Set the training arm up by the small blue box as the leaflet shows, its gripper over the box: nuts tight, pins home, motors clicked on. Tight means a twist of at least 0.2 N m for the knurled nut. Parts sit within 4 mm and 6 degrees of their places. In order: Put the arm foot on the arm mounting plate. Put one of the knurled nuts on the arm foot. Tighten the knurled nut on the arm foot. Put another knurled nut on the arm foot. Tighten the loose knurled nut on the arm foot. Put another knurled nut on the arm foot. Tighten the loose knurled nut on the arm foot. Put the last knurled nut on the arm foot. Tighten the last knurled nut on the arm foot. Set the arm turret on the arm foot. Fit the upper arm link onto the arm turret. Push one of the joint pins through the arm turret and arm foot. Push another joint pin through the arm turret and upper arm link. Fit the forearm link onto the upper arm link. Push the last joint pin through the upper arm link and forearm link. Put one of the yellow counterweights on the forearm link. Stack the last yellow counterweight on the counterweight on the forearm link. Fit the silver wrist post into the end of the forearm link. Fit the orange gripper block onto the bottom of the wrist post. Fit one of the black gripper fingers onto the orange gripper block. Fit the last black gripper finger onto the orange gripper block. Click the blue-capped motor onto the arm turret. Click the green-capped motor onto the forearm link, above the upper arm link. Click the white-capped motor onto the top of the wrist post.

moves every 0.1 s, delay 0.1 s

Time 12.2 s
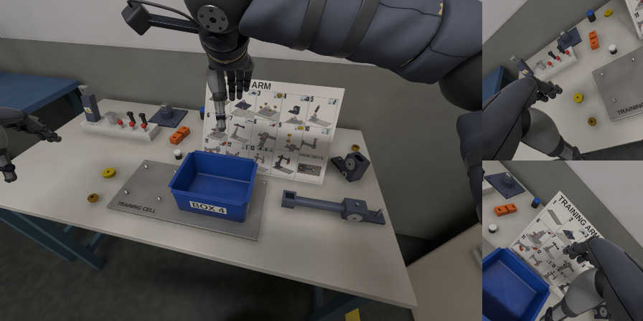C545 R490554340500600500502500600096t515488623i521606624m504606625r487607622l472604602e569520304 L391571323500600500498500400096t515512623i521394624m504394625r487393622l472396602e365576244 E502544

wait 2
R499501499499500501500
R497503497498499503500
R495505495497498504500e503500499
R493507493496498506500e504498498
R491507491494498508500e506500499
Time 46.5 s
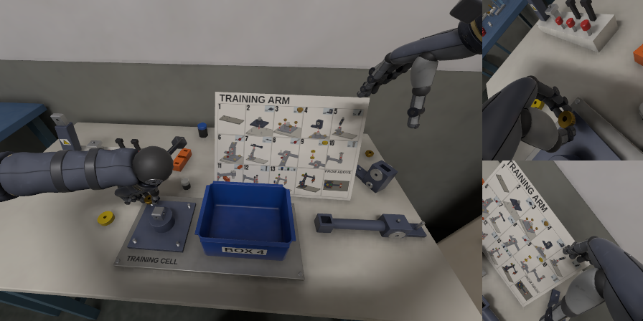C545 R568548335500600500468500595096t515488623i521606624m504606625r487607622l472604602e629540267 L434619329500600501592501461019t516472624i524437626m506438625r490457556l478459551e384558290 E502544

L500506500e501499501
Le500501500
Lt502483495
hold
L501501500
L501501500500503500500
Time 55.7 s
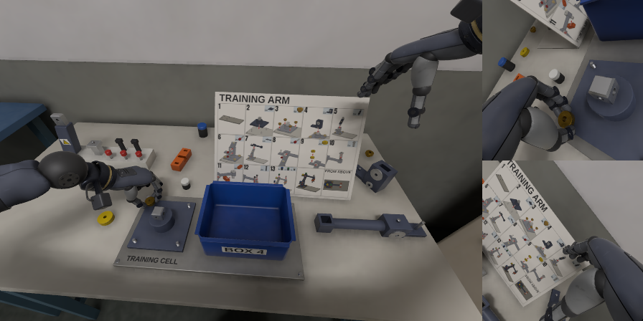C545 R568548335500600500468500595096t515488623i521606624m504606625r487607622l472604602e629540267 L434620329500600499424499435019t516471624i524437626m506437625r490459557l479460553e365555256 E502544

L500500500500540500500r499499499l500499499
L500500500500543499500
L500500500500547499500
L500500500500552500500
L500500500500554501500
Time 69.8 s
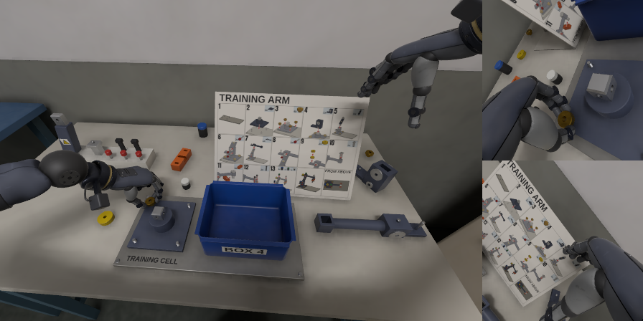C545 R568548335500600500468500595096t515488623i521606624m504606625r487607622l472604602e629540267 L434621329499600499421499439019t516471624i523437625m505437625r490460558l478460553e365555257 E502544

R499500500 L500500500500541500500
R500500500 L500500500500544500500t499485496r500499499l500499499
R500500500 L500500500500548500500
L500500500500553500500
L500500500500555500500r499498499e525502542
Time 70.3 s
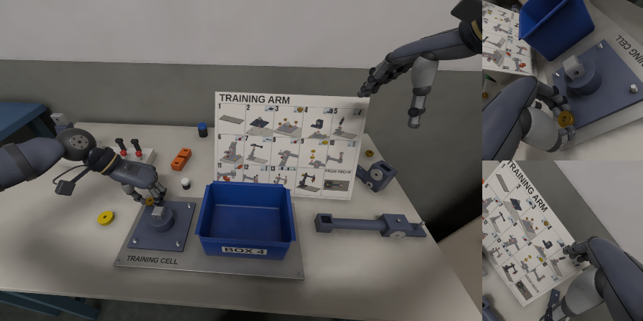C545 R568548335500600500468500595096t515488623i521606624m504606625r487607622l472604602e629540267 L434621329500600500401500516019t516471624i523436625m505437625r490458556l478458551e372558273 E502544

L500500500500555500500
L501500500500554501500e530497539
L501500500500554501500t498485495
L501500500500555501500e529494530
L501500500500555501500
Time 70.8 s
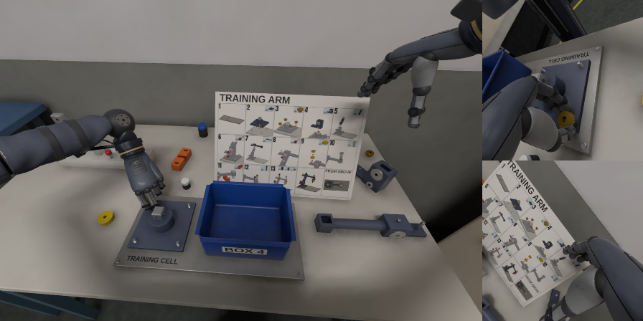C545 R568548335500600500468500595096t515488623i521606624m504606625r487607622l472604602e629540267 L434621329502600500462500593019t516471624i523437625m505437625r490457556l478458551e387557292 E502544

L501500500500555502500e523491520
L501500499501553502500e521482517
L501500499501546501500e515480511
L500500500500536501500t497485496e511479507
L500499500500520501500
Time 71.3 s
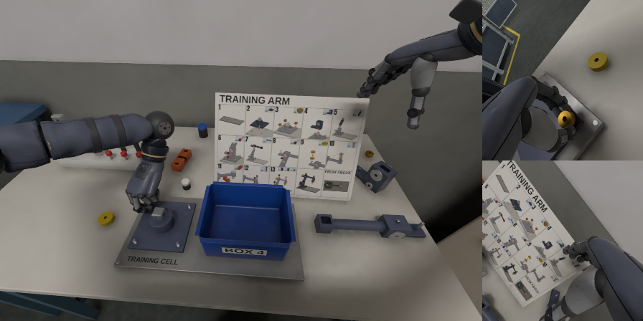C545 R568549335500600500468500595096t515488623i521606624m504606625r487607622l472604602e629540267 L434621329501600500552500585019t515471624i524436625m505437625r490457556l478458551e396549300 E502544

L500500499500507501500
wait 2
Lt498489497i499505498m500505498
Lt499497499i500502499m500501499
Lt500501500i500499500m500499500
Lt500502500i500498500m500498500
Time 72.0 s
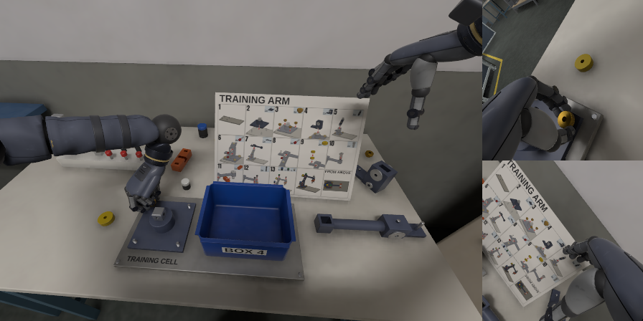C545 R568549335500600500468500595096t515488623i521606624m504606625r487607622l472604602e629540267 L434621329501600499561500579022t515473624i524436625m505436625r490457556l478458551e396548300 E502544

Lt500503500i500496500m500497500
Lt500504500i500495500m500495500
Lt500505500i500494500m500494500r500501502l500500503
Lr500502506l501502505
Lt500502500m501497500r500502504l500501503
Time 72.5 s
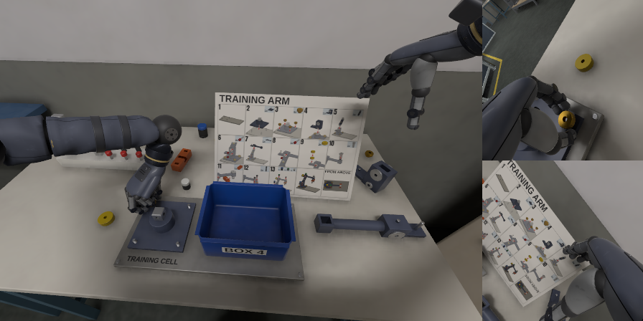C545 R568549335500600500468500595096t515488623i521606624m504606625r487607622l472604602e629540267 L434621329500600499561500579034t515478624i524429625m506429625r490458558l478459553e396548300 E502544

Lr500502506l501502505
L500499500500497500500r500501505
L500497500500484500500l501501504
L499495500500469500500e495499496
L499494500500457500500r500500501
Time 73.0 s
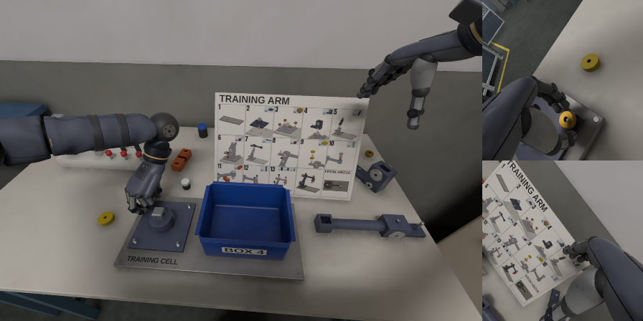C545 R568548335500600500468500595096t515488623i521606624m504606625r487607622l472604602e629539267 L434619329500600500533500594035t514479624i524428625m506428625r490460565l479461559e395547299 E502544

L500493501500450500500
L500496500500447500500e479505484
L500499500500446500500e475501478
L499501500500446500500
L499500500500446500500
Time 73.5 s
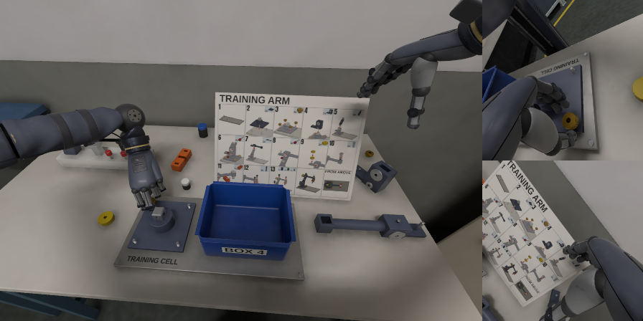C545 R568548335500600500468500595096t515488623i521606624m504606625r487607622l472604602e629540267 L434618329499600499446500584035t514479624i524428625m507428625r490460566l479461559e384550289 E502544

L500500499501446499500e469501463
L500501499501446499500
L500502499501447500500
L500505500501448500500e478500460
L500505500501452500500e483499465
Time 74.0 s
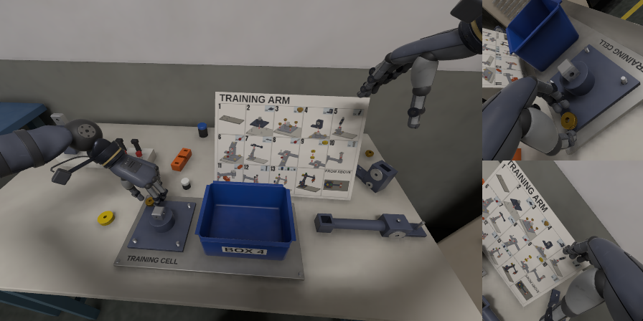C545 R568548335500600500468500595096t515488623i521606624m504606625r487607622l472604602e629540267 L434620329499600499401499489035t514479624i524428625m507428625r490460566l479461559e369550268 E502544

L500505499501456500500e487501470
L500504499501460500500e491500476
L501501499501465499500
L501500499501467499500
L500500499500467500500e496506490
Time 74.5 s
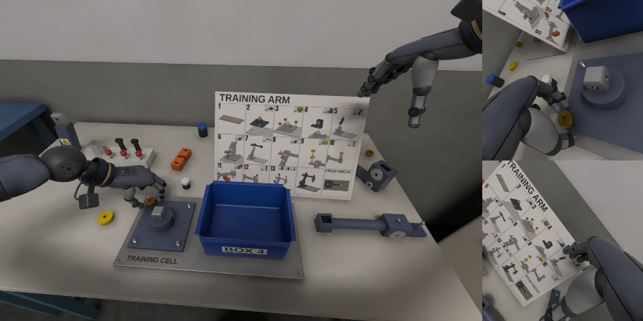C545 R568548335500600500468500595096t515488623i521606624m504606625r487607622l472604602e629540267 L434621329500600500427500431035t514479624i524428625m507428625r490460566l479461559e365550256 E502544

L500500499500466500500e498510496
Re500501501 L500500500500465500500e500511501
L500499501500465500500
Re500499500 L500499501500465500500e505508515
L500499501501468500500t501495500i500504500m500504500
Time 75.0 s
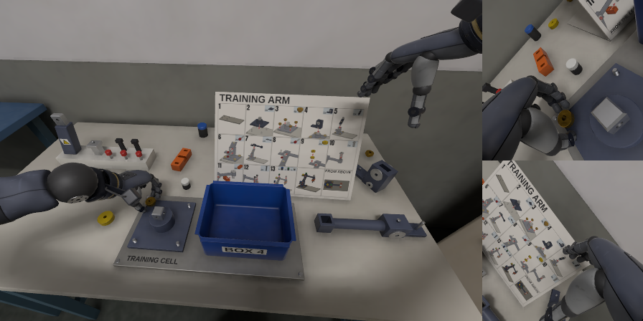C545 R568548335500600500468500595096t515488623i521606624m504606625r487607622l472604602e629540267 L434621329500600499484499401035t514479624i524428625m507428625r490460566l479461559e365555258 E502544

L501500501501481500500
Li500504500m500504500
Lt500496500i500504500m500504500
Li500504500m500504500
Lt500501500i500504500m500504500
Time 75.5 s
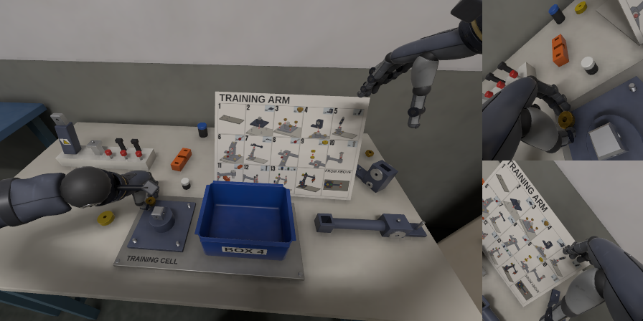C545 R568548335500600500468500595096t515488623i521606624m504606625r487607622l472604602e629540267 L434621329501600500500500400024t515473624i524434625m506434625r490460566l479461559e366556261 E502544

Li500504500m500504500
Lt500498500i499500500m499500500
Lt501489498i499503499m500503499r500500499l500500499
Lt501482495i499506497m500506497r500500497l501500497
L500500500500503500500t501480494i499509497m500509496
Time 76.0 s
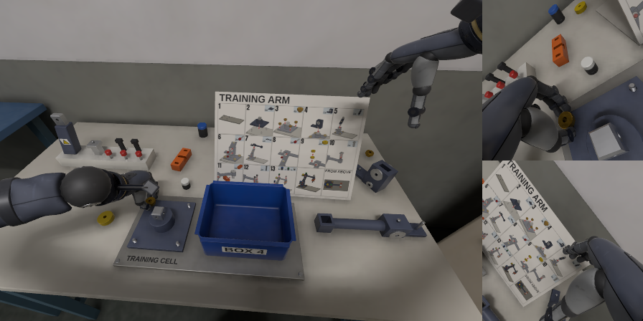C545 R568548335500600500468500595096t515488623i521606624m504606625r487607622l472604602e629540267 L434621329500600500500500400021t515472624i523436625m506436625r490460565l479461558e366556261 E502544

L500500500500516500500r500500497
L500500500499529500500i499509498m499509497r500500497l501500498
L500500499500534500500t501481494l500500498
L500500500500534500500r500500497l500500498
L500500500500535500500i498509497r500499497l500500498
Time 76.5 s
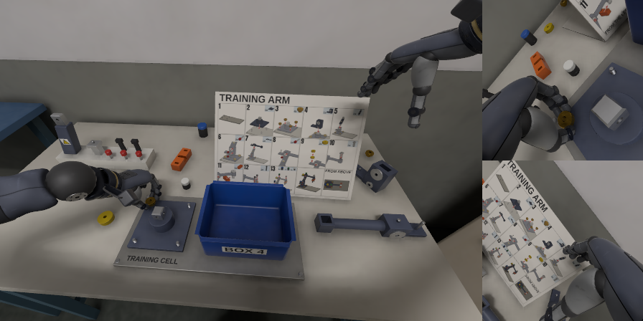C545 R568548335500600500468500595096t515488623i521606624m504606625r487607622l472604602e629540267 L434621329500600499447499415019t516471624i524437625m506437625r490460560l479461554e364555255 E502544

L500500500500535500500
L500500500500534500500r500499498l500499498
L500500500500534500500e503498512
L499500500500537500500
L500500500500541499500t499482494r500499499l500499499
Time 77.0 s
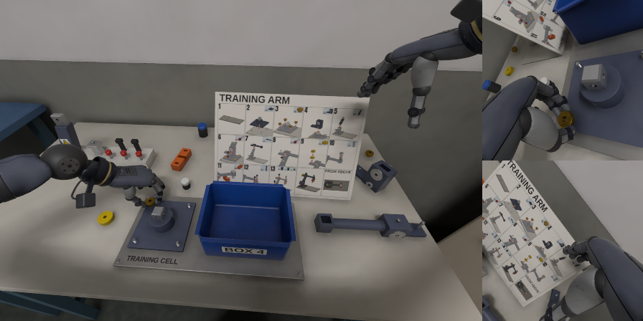C545 R568548335500600500468500595096t515488623i521606624m504606625r487607622l472604602e629540267 L434621329499600499406499466019t516471624i523436625m505437625r490459557l478460552e366555260 E502544

L500500500500545499500
L500500500500550500500
L500500500500553500500r500499499l500499499
L500500500500554500500
L500500500500555501500
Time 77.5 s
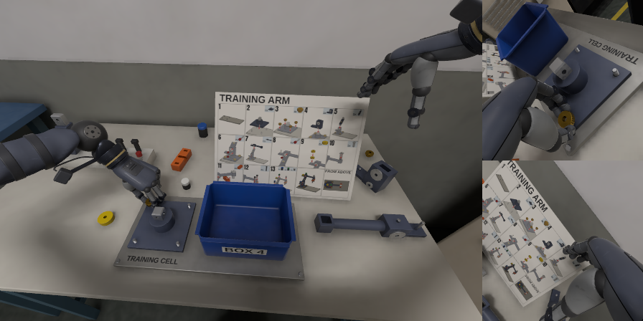C545 R568548335500600500468500595096t515488623i521606624m504606625r487607622l472604602e629540267 L434621329501600500413501549019t516471624i523436625m505437625r490458556l478458551e375559278 E502544

L501500500500555501500e530497538
L501500500500555501500
L500500500500555501500t498482495e528494528
L500500500500555502500
L501500499500555502500e523489520
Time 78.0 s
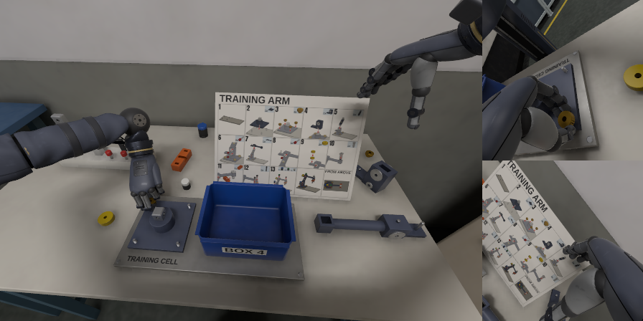C545 R568549335500600500468500595096t515488623i521606624m504606625r487607622l472604602e629540267 L434622329501600500497500600019t516471624i523436625m505437625r490458556l478458551e390558295 E502544

Re499502501 L501500499500552501500e519480516
L500500500500544501500e514478510
L500500500501533501500t497482494e511481507
L500500500501517501500
L500500500500505501500
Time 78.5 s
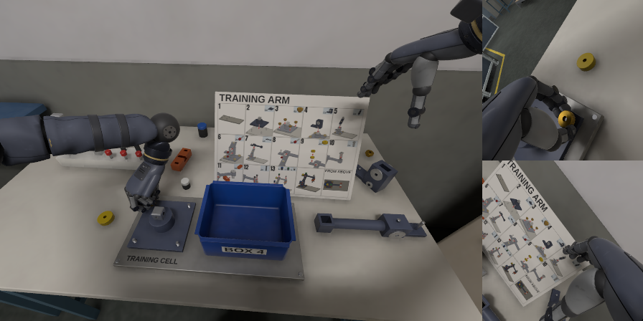C545 R568548335500600500468500595096t515488623i521606624m504606625r487607622l472604602e629540267 L434621329501600500561500579019t516471624i523436625m505437625r490458556l478458551e396548300 E502544

hold
L499500499
R500500500 Lt496483494i499510497
hold
Lt497489497i500506498m501504498
Lt500498500i500501500m500501500
Lt500501500i500498500m500499500
Lt500502500i499497500m500497500
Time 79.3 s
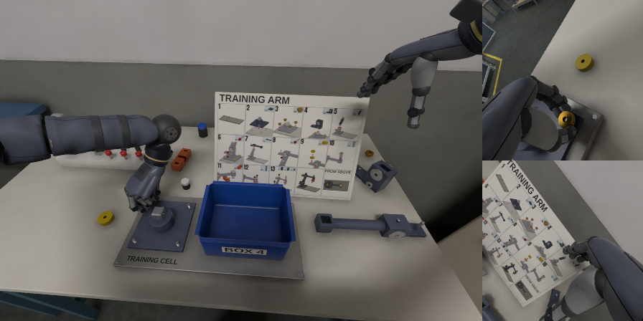C545 R568548335500600500468500595096t515488623i521606624m504606625r487607622l472604602e629540267 L434621329500600500561500579022t517473625i524435625m505437625r490458556l478458551e396548300 E502544

Lt499503500i499496500m500496500
Lt499505499i500494500m500493500r500501501l500501501
Lt499505500r500503503
Lt499503500m501495500r500502506l501502505
L501500501l501501503
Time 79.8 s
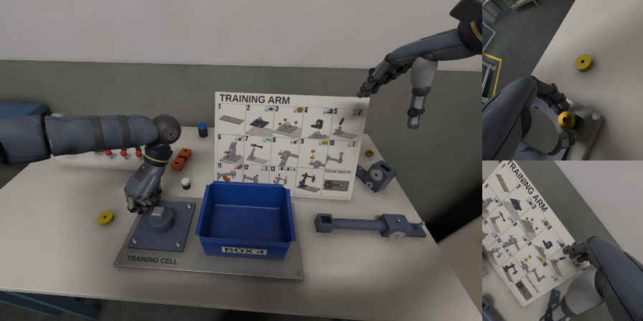C545 R568548335500600500468500595096t515488623i521606624m504606625r487607622l472604602e629540267 L434621329500600500561500579035t516479624i523429625m506429625r490460560l478460554e396548300 E502544

Ll501501506
L500499500500497500500r500500502
L500496500500488500500r500500502l500501504
L500494500500478500500r500500502l500500502e496499497
L499494500500471500500r500500502e494500496
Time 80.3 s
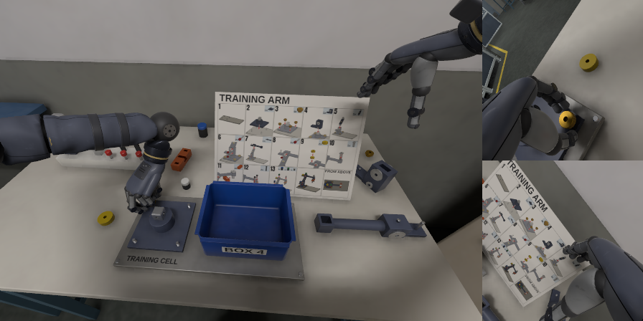C545 R568548335500600500468500595096t515488623i521606624m504606625r487607622l472604602e629540267 L434620329500600500546500589035t515479624i523429625m506428625r490460564l478461559e395548299 E502544

L499497500500469500500r500500502e492500494
L500504500500472500500
L500508500500479500500t500495500i500503501m500504501
L500505500500490500500
Lt500495500i500504500m500504500
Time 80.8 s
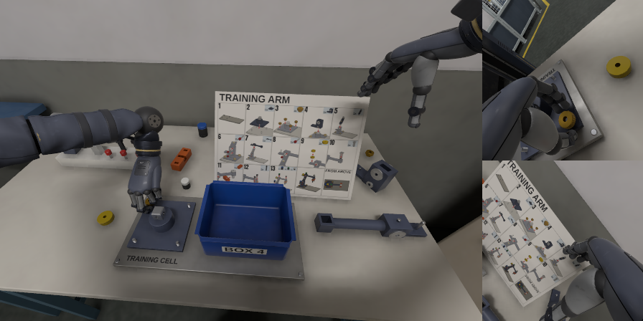C545 R568548335500600500468500595096t515488623i521606624m504606625r487607622l472604602e629540267 L434621329500600500505500600030t515475624i523431626m506431626r490460566l478461559e392549297 E502544

Lt500495500i500506500m500506500
Li500506500m500506500
Lt499496500i500505500m500505500
L499500499t500497499i500503499m500502499
Lt501484495i499508497m499507496r500500499l501500499
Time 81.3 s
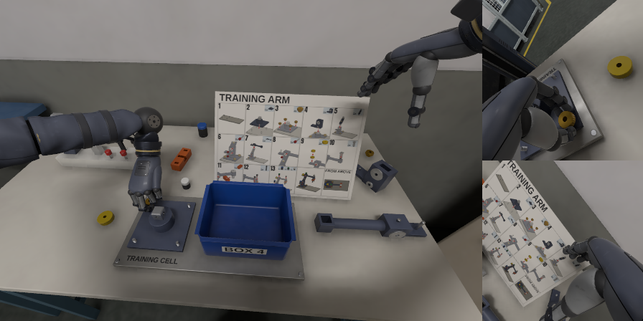C545 R568548335500600500468500595096t515488623i521606624m504606625r487607622l472604602e629540267 L434621329500600500506500600022t515473625i524436626m506436626r490460566l478461559e392549297 E502544

L500501500t503471489i498513495m499512494r500500497l501500497
L500500500t504466486i498516494m499515493
Lr500500497
L500500499500499500500r500500497l500500498
Ll500500498
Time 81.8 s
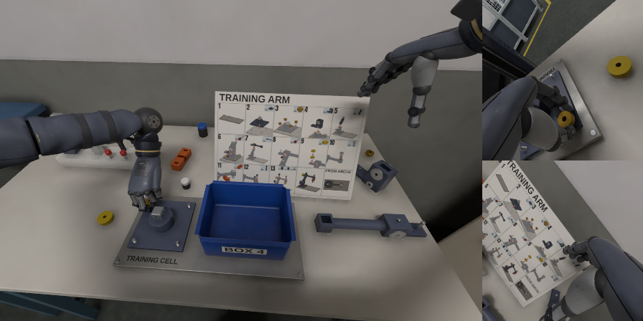C545 R568548335500600500468500595096t515488623i521606624m504606625r487607622l472604602e629540267 L434621329500600500505500600018t515470624i525437625m505437625r490460562l479461556e392549297 E502544

Lr500500497l500499498
L500500499500501500500r500500497l501499498
L500500499500504500500
L500500499500507500500i497516494r500499498l500499498
L500500499500510500500
L499500499500511500500
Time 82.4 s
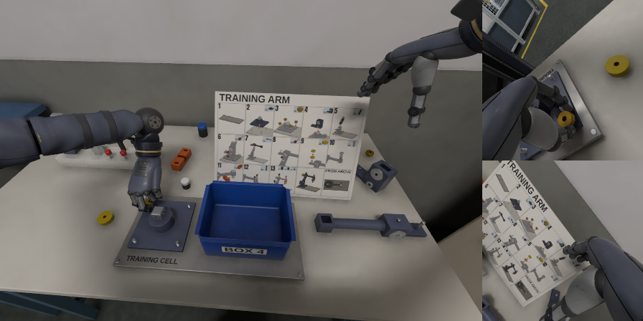C545 R568548335500600500468500595096t515488623i521606624m504606625r487607622l472604602e629540267 L434621329500600500512500599018t516470624i525437625m505438624r491460558l479459553e393549298 E502544

L499500500500511500500r499499499l500499498
L499499500500511500500
L499500500500511500500
L499500500500511500500t500468486r500499499
L499500500500511500500e503496502
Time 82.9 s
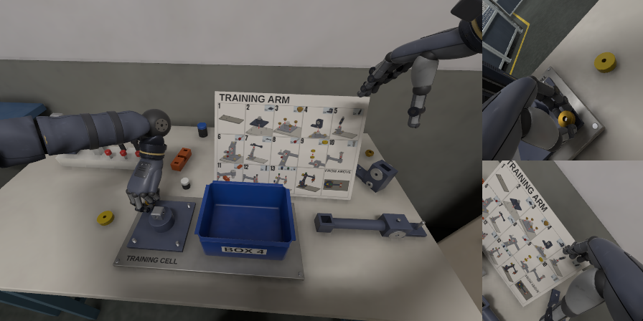C545 R568548335500600500468500595096t515488623i521606624m504606625r487607622l472604602e629540267 L434621329500600500534500594017t519470624i525437625m505439624r490458556l478458551e394549299 E502544

L499500500500511500500
L499500500500512500500t498468486m501512495r500499500
L499499500500512500500
L498500500500511500500
L499500500500511500500t496468486
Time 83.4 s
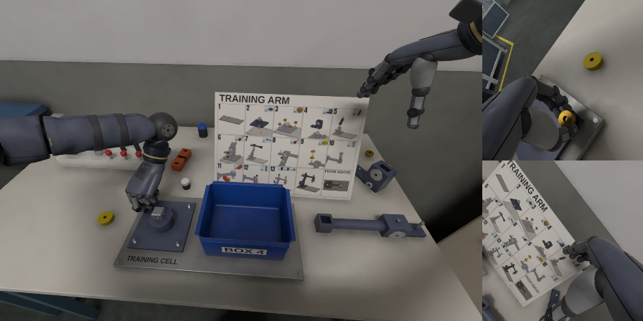C545 R568549335500600500468500595096t515488623i521606624m504606625r487607622l472604602e629540267 L434621329501600500551500586018t520470624i525437625m506438625r490457556l478458551e396549300 E502544

L499500501500510501500
L499500501500507500500
hold
hold
Lt496480493i498511497m500507497
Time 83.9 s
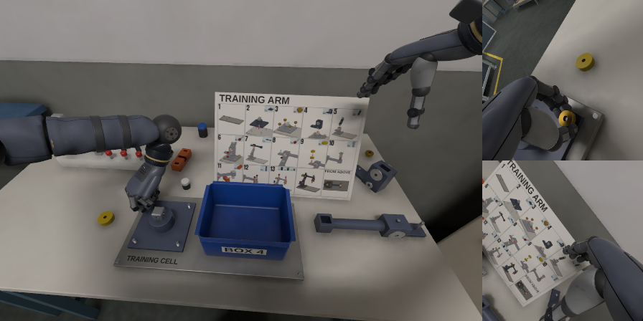C545 R568548335500600500468500595096t515488623i521606624m504606625r487607622l472604602e629540267 L434621329501600499561500580018t520470624i525436625m506438625r490457556l478458551e396549300 E502544

R500500500 Lt499497499i500502499m500501499
Lt500501500i500499500m500499500
Lt500502500i500498500m500498500
Lt499503500i500497500m500496500
Lt498506500i500494500m500493500r500501501l500501501
Lt496507500i499494500m500492500r500502504
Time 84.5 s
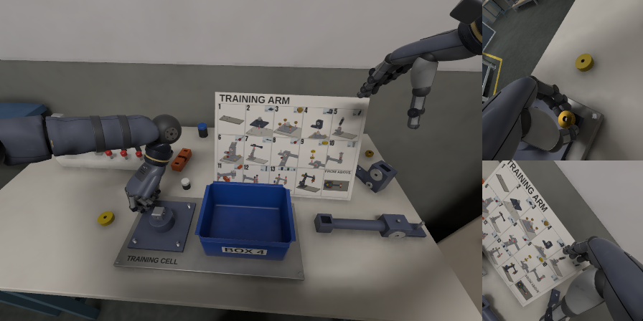C545 R568548335500600500468500595096t515488623i521606624m504606625r487607622l472604602e629540267 L434621329500600499561500579027t520474624i525432625m506433625r490457556l478458551e396548300 E502544

Lt496504500i499496500r500501504l500501504
Lm500497500r500501507l501503505
Lt498500500l501502506
L500499500500497500500m500501500r500501505
L500496500500488500500r500500502l500499503e499498499
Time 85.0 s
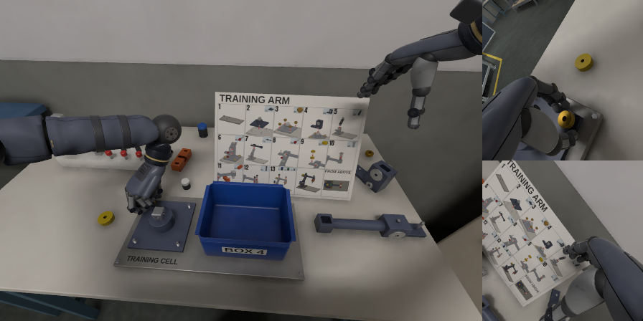C545 R568549335500600500468500595096t515488623i521606624m504606625r487607622l472604602e629540267 L434621329500600500560500580036t516479624i524428625m506428625r490460564l479461557e396548300 E502544

L500494499500479500500r500500502l500500502e496499497
L499493500500471500500e493500495
L499497500500468500500e492501494
L500505500500472500500
L500508500500480500500t499496500i500505500m500504500
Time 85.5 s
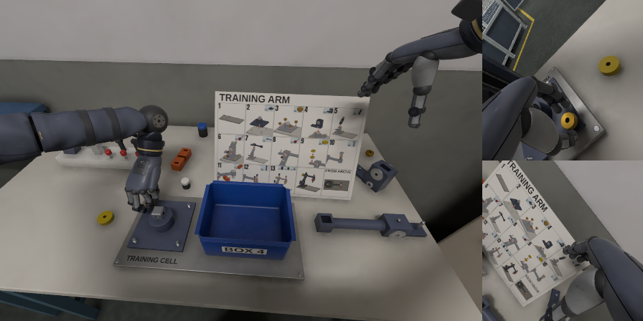C545 R568548335500600500468500595096t515488623i521606624m504606625r487607622l472604602e629540267 L434619329500600500514500599035t516479624i524428625m506429625r490460566l479461559e393548298 E502544

L500505500500490500500
Lt500496500i500505500m500504500
Lt500496500i500505500m500504500
R500500500 Li500505500m500504500
L499500500t500496500i500505500m500504500
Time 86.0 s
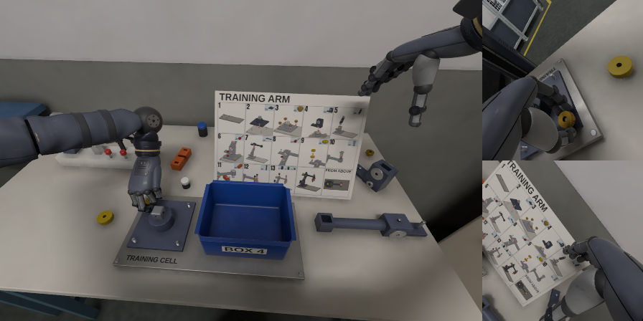C545 R568548335500600500468500595096t515488623i521606624m504606625r487607622l472604602e629540267 L434620329500600500505500600024t515473624i524435626m506435625r490460566l479461559e392549297 E502544

Lt500501500i499500500m500505500
Lt501491498i499505499m500504499r500500499
L500500500t502478493i498511496m500509496r500500497l500499498
Lt503471490i498515495m500512494l501500497
Lt502477493i498512496m500510496r500500497l501499497
Lt502475491i498513495m499511495r500500497l501499497
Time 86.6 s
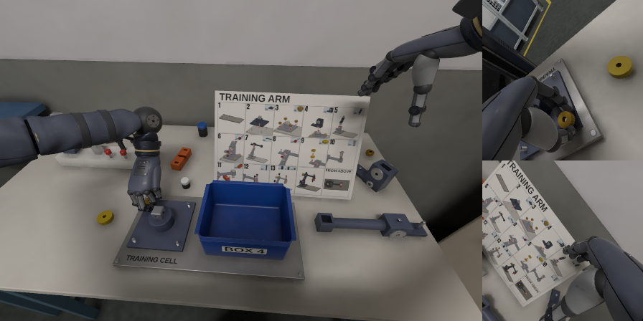C545 R568548335500600500468500595096t515488623i521606624m504606625r487607622l472604602e629540267 L434620329500600500505500600019t516471624i524437625m506437625r490460563l479461557e392549297 E502544

Lt502472489i498515494m499512494r500500497
Lt503469487i498516494m499514493r500500497l500500498
L500500500500501500500r500500497l500500498
L500500499500504500500l500500498
L500500499500507500500r500499497l500499498
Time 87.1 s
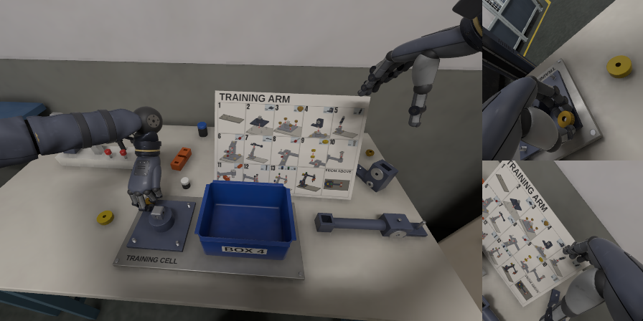C545 R568548335500600500468500595096t515488623i521606624m504606625r487607622l472604602e629540267 L434620329500600500509500600018t516470624i525437625m505437624r490460559l479460553e392549297 E502544

L500500499500509500500
L500500499500511500500
L500499499500511500500t500470487i496516494m501513494r499499499l500499499
L500499499500511500500
L500500499500511500500
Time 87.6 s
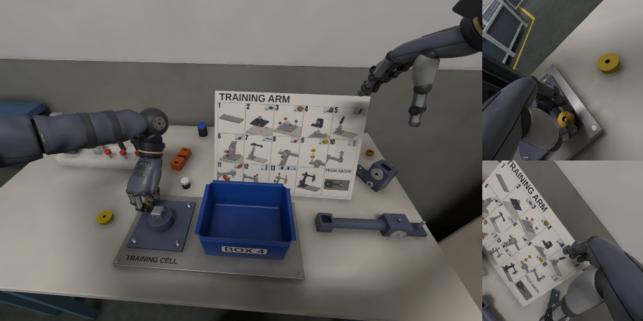C545 R568548335500600500468500595096t515488623i521606624m504606625r487607622l472604602e629540267 L434620329500600500526500596018t519470624i524437625m506437624r490458557l478458551e394549298 E502544

L500500499500511500500t498470488r500499499e504496503
L500500499500512500500
L499500500500512500500
L499500500500511500500t496470487i498517494m500511495
L499500500500511500500
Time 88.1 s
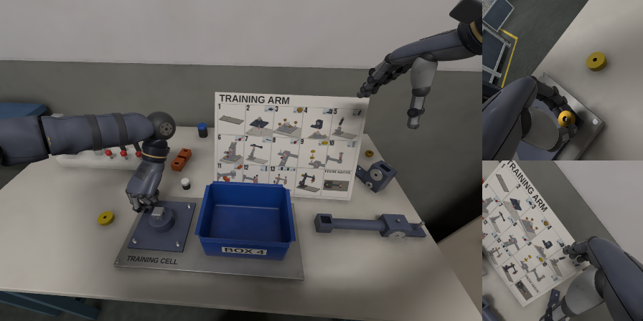C545 R568549335500600500468500595096t515488623i521606624m504606625r487607622l472604602e629540267 L434621329500600500546500589018t519470624i523437625m506439624r490457556l478458551e395549299 E502544

L499500500500511500500
L499499500500511500500
L499499500500510500500
L499500500500507500500t493470487
hold
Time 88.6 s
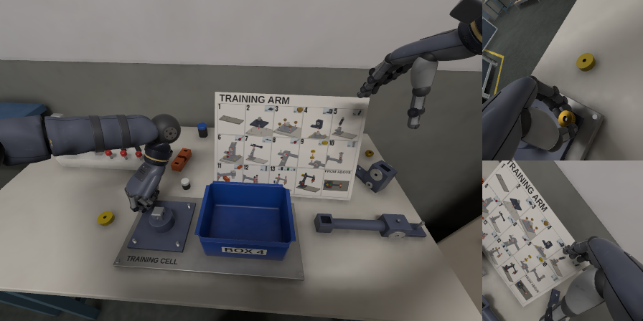C545 R568548335500600500468500595096t515488623i521606624m504606625r487607622l472604602e629540267 L434621329501600500560500580017t520470624i524437625m506439624r490457556l478458551e396548300 E502544

hold
Lt495482494i498510497m500506497
Lt499497499i500502499m500501499
Lt500501500i500499500m500499500
Lt500502500i500498500m500497500
L500500501500501500500t499503500i500496500m500496500
Lt498505500i500493500m500494500r500501501l500501501
Lt496507500i500493500m501490501r500503503l500500503
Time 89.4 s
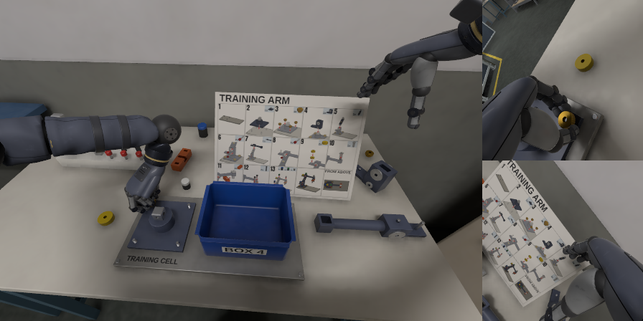C545 R568548335500600500468500595096t515488623i521606624m504606625r487607622l472604602e629540267 L434621329500600500561500579025t521474624i524433625m505435624r490457556l478458551e396548300 E502544

Li500495500m501493501r500502506l500502505
Lt496503500l500501503
Lr500500503l501503504
L500496500r500500502l501501503
L500486500r500500502l501501503e500490499
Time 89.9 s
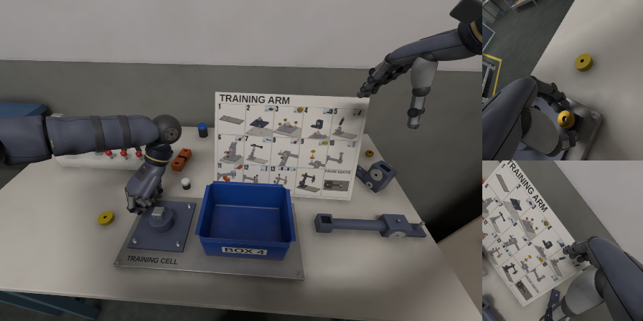C545 R568548335500600500468500595096t515488623i521606624m504606625r487607622l472604602e629540267 L434621329500600500562500579038t516480624i524427625m506427625r490460562l478461557e396548300 E502544

L500478499r500500502
L500476499r500500502l500500502
L500481500r500500502e500487498
L499491500e501490499
L500498500
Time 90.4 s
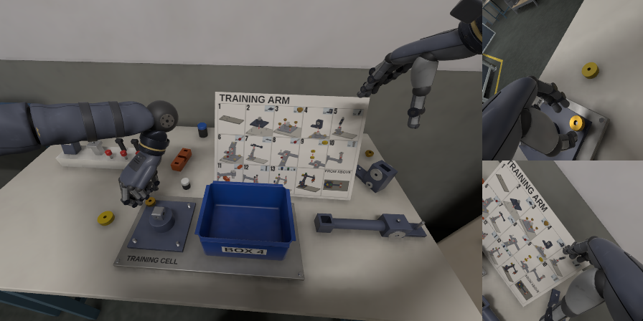C545 R568548335500600500468500595096t515488623i521606624m504606625r487607622l472604602e629540267 L434611329500600500562500579038t515480624i524427625m506427625r490460565l478461560e396541299 E502544

L500500500
hold
L499497500
L500490500
L500482500
